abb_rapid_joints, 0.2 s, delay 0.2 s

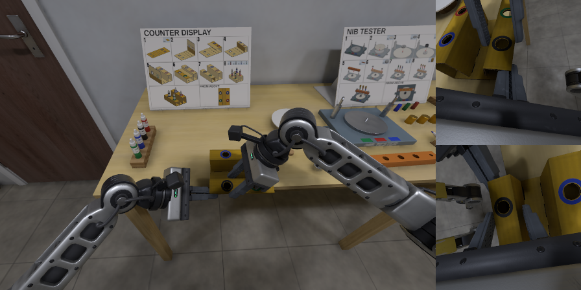R joints 41 33 -49 116 -109 86 -28, 372 -39 819, -1 50 -87, 100 3 1, 46. L joints 2 27 -26 124 -120 60 -68, 357 16 797, 28 -82 -50, -88 -2 -47, 2. Torso joints 329. Base. Head 0 45. Camera 121 0 1205, 71 0 -70, 0 -100 0
T_ROB_R: MoveAbsJ [41.4,33.1,-49.2,116.3,-109.4,86.2,-28.0], vmax, fine, tool0;
T_ROB_R: g_MoveTo 45.7;
T_ROB_L: MoveAbsJ [2.0,27.1,-26.1,124.0,-120.1,59.6,-68.3], vmax, fine, tool0;
T_ROB_L: g_MoveTo 1.9;
Set_torso [329.2];
Set_base [0.0,0.0,0.0];
Set_head [0.1,44.7];

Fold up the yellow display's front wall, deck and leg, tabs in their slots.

T_ROB_R: MoveAbsJ [41.7,33.0,-49.1,116.1,-108.7,86.6,-28.0], vmax, fine, tool0;
T_ROB_R: g_MoveTo 44.3;
T_ROB_L: MoveAbsJ [3.1,26.8,-26.1,123.4,-120.1,61.4,-66.1], vmax, fine, tool0;
T_ROB_L: g_MoveTo 0.2;
Set_base [0.1,0.0,0.0];
